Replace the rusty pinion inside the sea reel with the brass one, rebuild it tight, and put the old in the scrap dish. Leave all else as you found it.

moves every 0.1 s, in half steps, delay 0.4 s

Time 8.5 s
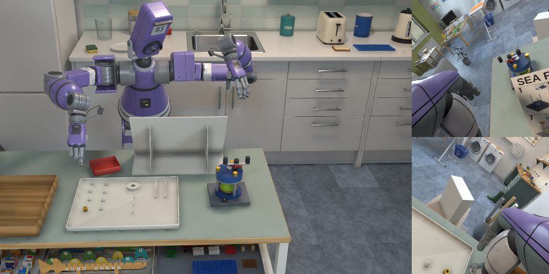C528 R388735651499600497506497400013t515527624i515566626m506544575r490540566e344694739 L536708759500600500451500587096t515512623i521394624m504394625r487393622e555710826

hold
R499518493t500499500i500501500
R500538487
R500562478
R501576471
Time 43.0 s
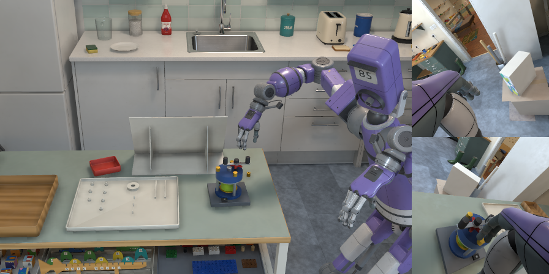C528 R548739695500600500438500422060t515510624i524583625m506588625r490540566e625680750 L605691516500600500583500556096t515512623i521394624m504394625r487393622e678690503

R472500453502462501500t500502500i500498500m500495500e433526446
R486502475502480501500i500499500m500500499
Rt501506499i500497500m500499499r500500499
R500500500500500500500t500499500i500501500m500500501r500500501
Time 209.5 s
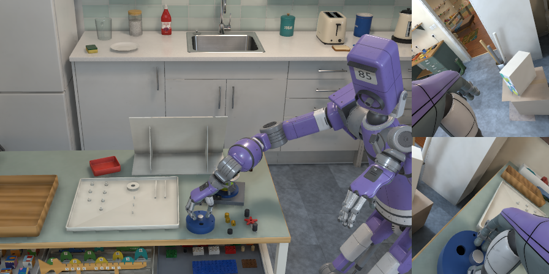C528 R501779626500600500401500487034t515523624i524571625m506571626r490540566e573725688 L605691516500600500583500556096t515512623i521394624m504394625r487393622e678690503

Rt500512500i500488500m500487500
Rt500503499i500498499m500498499
Rt501508497i499498498m500497497r500500498
Rt502516495i499495498m500494496r500500497
Rt502517495i499493498m500492497
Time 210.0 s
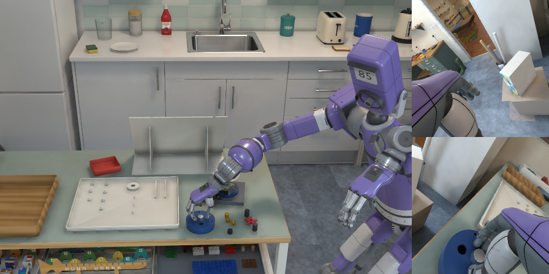C528 R501779626500600500401500487025t515527625i524567626m506566626r490540566e573725688 L605691516500600500583500556096t515512623i521394624m504394625r487393622e678690503

Rt501515495i499492498r500500497
Rt501515495i499491498m499491497r500500497
hold
Rr500500497
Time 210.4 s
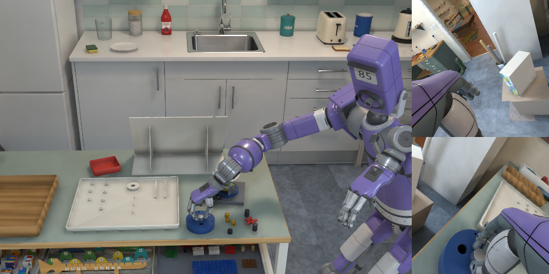C528 R501780626500600500401500487016t515532624i523562625m506563625r490540565e573725688 L605691516500600500583500556096t515512623i521394624m504394625r487393622e678690503

R500488500498496499500
R500466500498488499500t501516495r500501497
R499436502500478500500
R500410500500468500500e487454529
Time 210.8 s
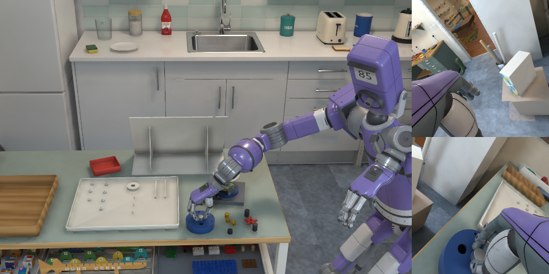C528 R501780626500600500401500487014t515533624i524561625m506562625r490540561e573725688 L605691516500600500583500556096t515512623i521394624m504394625r487393622e678690503

R502394505500462500500i498492497r500501498
R505392512500458500500
R512396526500454500500
R520402541498450499500
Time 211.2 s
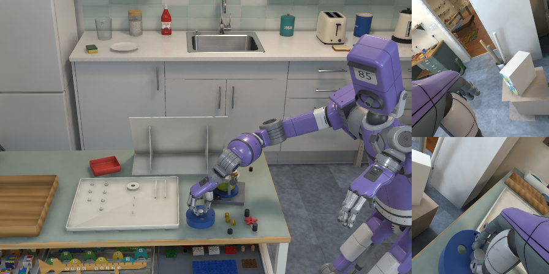C528 R501771626500600500403500476014t515533624i524561625m505562625r490541558e572723691 L605691516500600500583500556096t515512623i521394624m504394625r487393622e678690503

R529416562499448497500
R536436576501450498500
R541454588500452500500
R545472594500458500500
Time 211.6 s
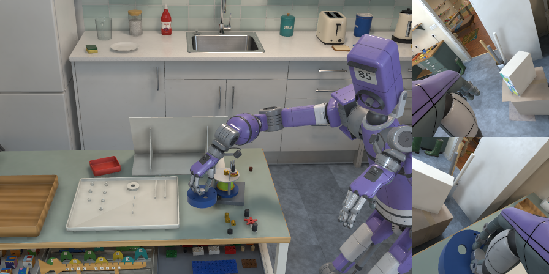C528 R503749630499600500415500447014t515533624i524561625m505562625r490542556e570712699 L605691516500600500583500556096t515512623i521394624m504394625r487393622e678690503

R548482600499460497500
R549486603499458497500e550482570
R548490600501456498500
R545494597501452498500
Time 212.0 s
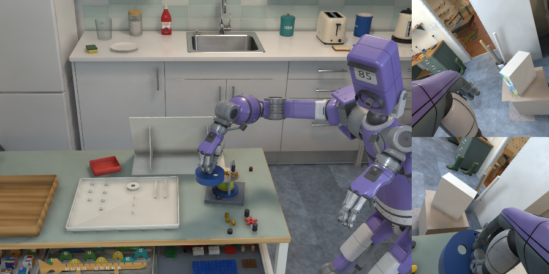C528 R510737645499600500438499421014t515533624i524561625m505562625r490542556e575706713 L605691516500600500583500556096t515512623i521394624m504394625r487393622e678690503

R539500582501452498500
R529502566501458498500
R519504538501474498500
R509502518501488498500
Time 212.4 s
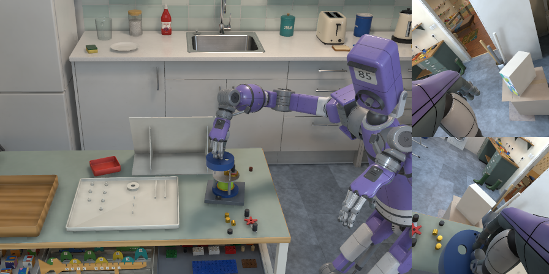C528 R520734666499600500465499406014t515533624i524561625m505562625r490542556e585703727 L605691516500600500583500556096t515512623i521394624m504394625r487393622e678690503

hold
hold
hold
R502518501499500497500
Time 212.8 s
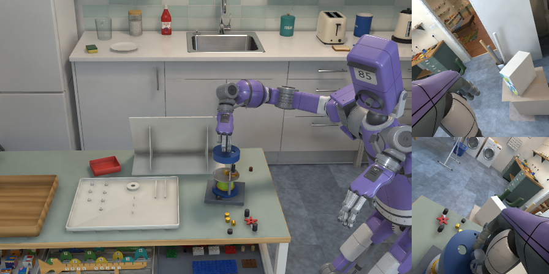C528 R526734677499600499490499401014t515533624i524561625m505562625r490542556e590702731 L605691516500600500583500556096t515512623i521394624m504394625r487393622e678690503

R502534501t500516495i498491497r499501500
R501552503499500497500
R501556503
R502550501
R500536500
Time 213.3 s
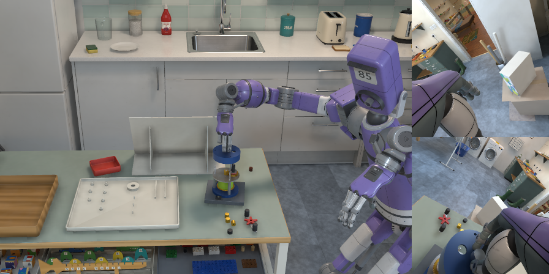C528 R526735678500600500490500401014t515533624i524561625m505562625r490542556e590703731 L605691516500600500583500556096t515512623i521394624m504394625r487393622e678690503

R500520500
hold
hold
Rt502516495m501493498
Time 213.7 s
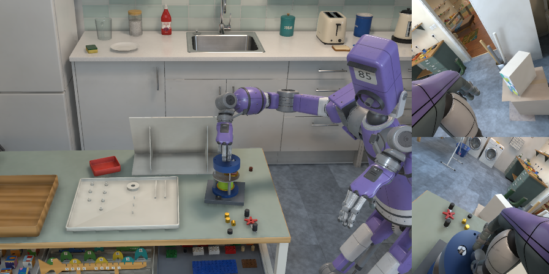C528 R526745678502600499490499401014t514532624i523561625m505562625r489543556e591706732 L605691516500600500583500556096t515512623i521394624m504394625r487393622e678690503

hold
R500500500502504501500
R501502498501508503500
R501504498
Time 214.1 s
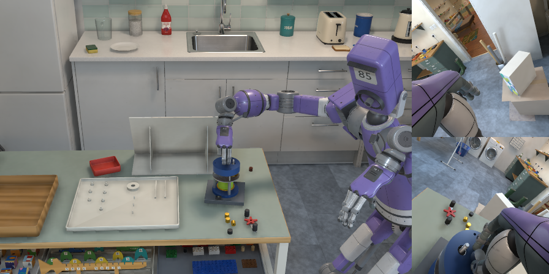C528 R526748678502600499490499401014t514532624i523561625m505562625r489543556e591707732 L605691516500600500583500556096t515512623i521394624m504394625r487393622e678690503

R500504500
R500504500
R502504501
R500506500
